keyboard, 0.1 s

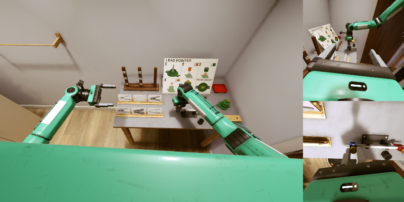R 201 804 459, 0 100 0, 98 0 19, 21. L -220 583 409, 100 7 3, 3 6 -100, 110. Base. Camera 911, 0 84 54, 100 0 0

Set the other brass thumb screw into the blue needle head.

R> a1 f2 x21
